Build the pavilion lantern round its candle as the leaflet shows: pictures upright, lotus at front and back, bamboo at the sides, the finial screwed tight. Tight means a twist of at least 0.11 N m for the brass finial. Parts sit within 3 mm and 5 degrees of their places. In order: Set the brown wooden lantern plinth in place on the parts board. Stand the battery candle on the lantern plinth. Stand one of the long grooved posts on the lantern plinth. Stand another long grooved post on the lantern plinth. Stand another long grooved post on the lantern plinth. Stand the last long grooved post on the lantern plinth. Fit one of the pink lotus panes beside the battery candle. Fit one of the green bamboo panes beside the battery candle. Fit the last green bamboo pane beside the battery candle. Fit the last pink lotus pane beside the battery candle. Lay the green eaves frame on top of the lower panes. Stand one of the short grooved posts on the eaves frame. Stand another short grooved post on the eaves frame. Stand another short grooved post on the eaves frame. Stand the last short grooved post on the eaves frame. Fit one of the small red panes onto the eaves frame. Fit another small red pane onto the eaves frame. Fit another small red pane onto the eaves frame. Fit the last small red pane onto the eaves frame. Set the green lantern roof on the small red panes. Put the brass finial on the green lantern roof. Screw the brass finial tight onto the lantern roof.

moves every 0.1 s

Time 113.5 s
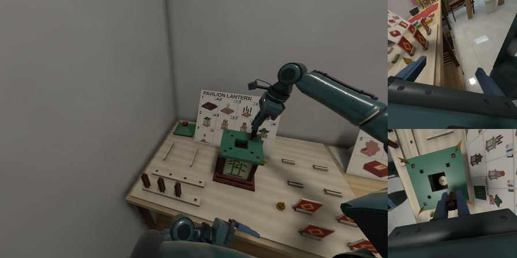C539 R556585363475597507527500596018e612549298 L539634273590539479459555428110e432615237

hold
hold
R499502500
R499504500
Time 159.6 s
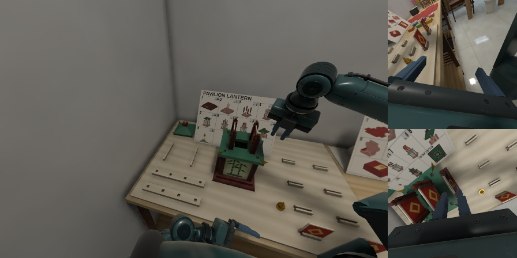C539 R570581341507597525578510438021e622541282 L539634273590539479459555428110e432615237

R516519471496517506500
R514520471496517507500
R513521471496518507500
R513522471496518507500e509493466
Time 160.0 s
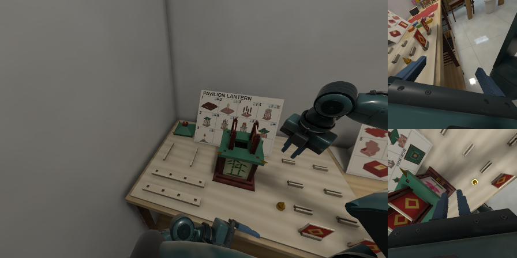C539 R576589329503598517558512419021e628538268 L539634273590539479459555428110e432615237

R513521472496517507503e506495467
R513521472496517506500
R512521472496517506500
R512521471497517507500
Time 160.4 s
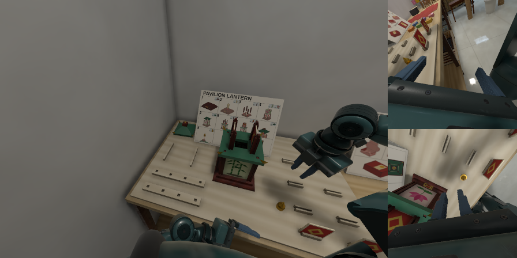C539 R582598317497599511534512407024e630535254 L539634273590539479459555428110e432615237

R512521472497517507500
R512521472496517506500
R512521472496517506500
R512521472496517507500
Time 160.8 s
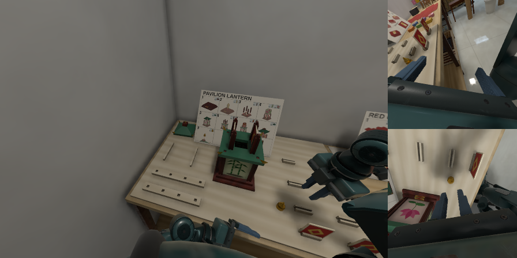C539 R587607305490599508509508401024e629530240 L539634273590539479459555428110e432615237

R512521472496517507503e495494471
R512521473496517506500
R511521473497517506500
R510521477497516506500
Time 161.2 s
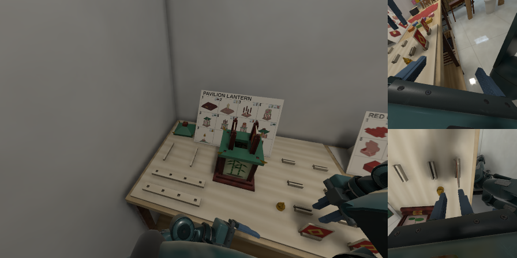C539 R591616293482598506482503402027e627528229 L539634273590539479459555428110e432615237

R508520482497514505500
R504513490498508503500
hold
hold
hold
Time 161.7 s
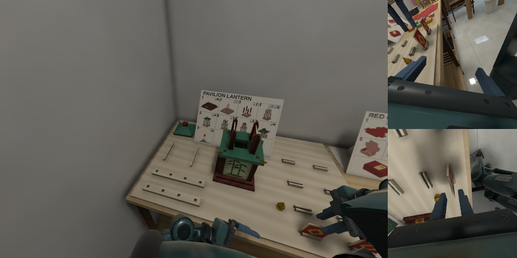C539 R593621290479598506473500404027e626527227 L540634273590539479459555428110e432615237

hold
R500513500500500500497
R500525500e505509514
R501527500500500500495
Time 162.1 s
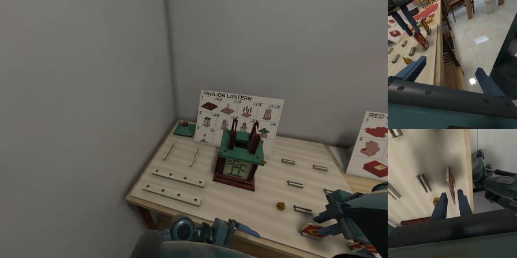C539 R593627290479598506473500404021e627528230 L540634273590539479459555428110e432615237

R500521500500500500494
R500512500
R500505500
hold
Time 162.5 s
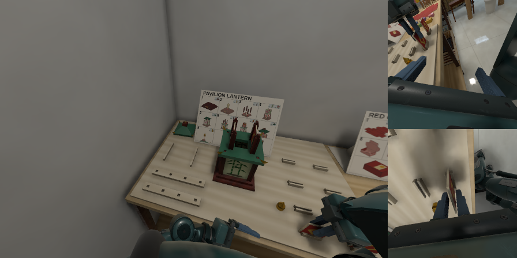C539 R593632290479598505473499404018e628530234 L539634273590539479459555428110e432615237

hold
R500500500500500500483
hold
hold
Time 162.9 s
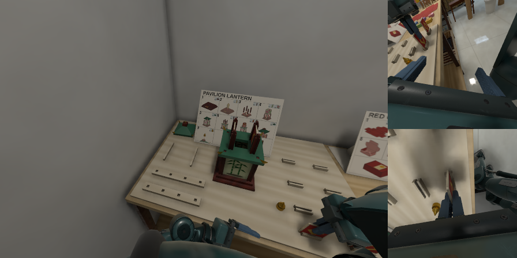C539 R593632290479598505473499404004e628530234 L539634273590539479459555428110e432615237

hold
R500498501
R500486501
R498471504
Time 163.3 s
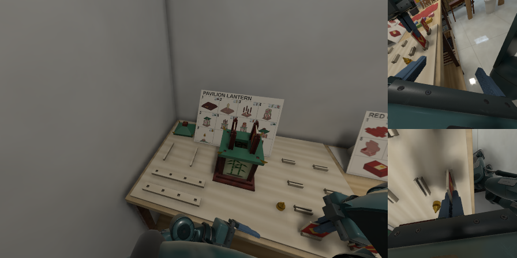C539 R593628290479598505472499404004e627529232 L539634273590539479459555428110e432615237

R493463514e497499491
R488461524
R485461530
R483462532
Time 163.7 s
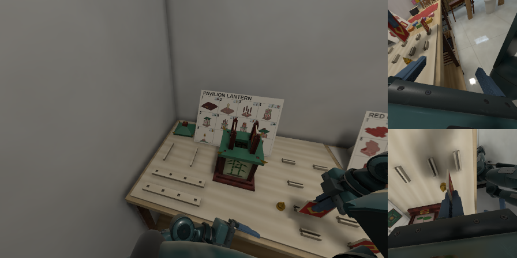C539 R588611300479598505473499404004e627529232 L539634273590539479459555428110e432615237

R483463533
R484462533
R484462533e505512531
R483462532e503514536
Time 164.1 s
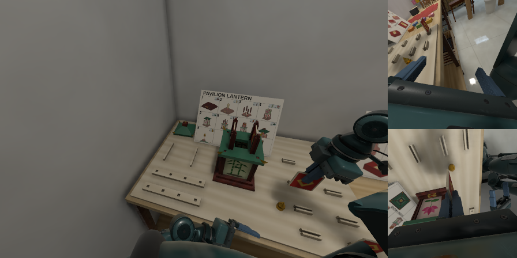C539 R581595314480598505473499404004e630533244 L540634273590539479459555428110e432615237

R483462532
R484463532
R484463533
R484462533
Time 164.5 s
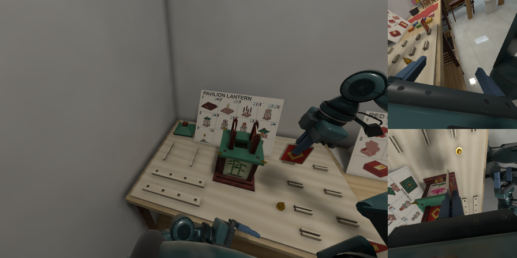C539 R574579328480598505473499404004e629537262 L539634273590539479459555428110e432615237

R484463532
R483464532
R480466534
R478470536
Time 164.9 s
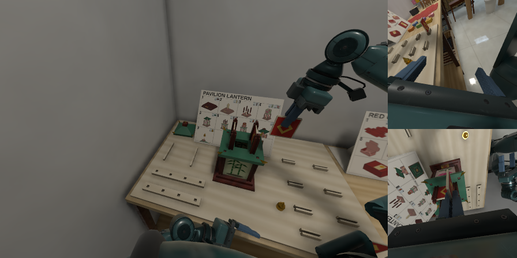C539 R566564342480598505473499404004e622539283 L539634273590539479459555428110e432615237

R474479538
R471488539e470495542
R468498539
R468505536
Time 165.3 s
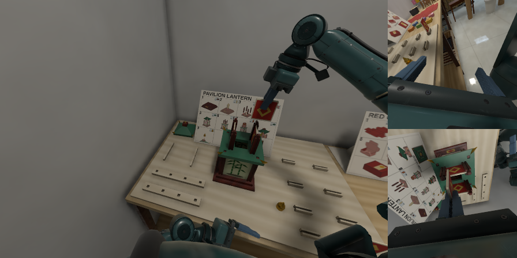C539 R554560358480598505473499404004e610538301 L540634273590539479459556428110e432615237

R473512528
R482514520
R491510510
hold
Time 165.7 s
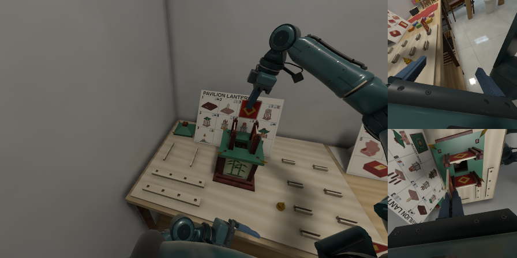C539 R547564365480598505473500404004e602539309 L540634273590539479459555428110e432615237

R500500500
hold
hold
R500502500
R501505500500501501500
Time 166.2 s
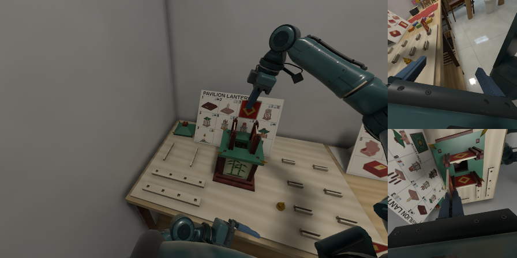C539 R547565365480598506473500404004e602539309 L540634273590539479459555428110e432615237

R501508500
R500510500
R500511500
R500511500
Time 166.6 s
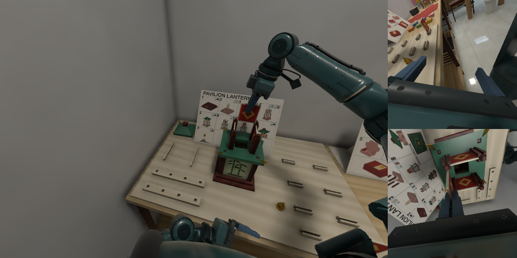C539 R547569365479598506472500404004e603541308 L540634273590539479459555428110e432615237

R500507500
hold
hold
R500508500
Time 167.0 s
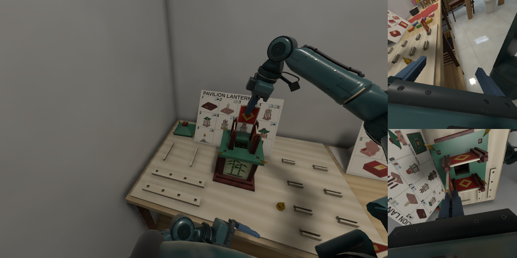C539 R547570365479598506472500404004e604542308 L540634273590539479459555428110e432615237

R500517500
R500524500
R500526500
R500527500
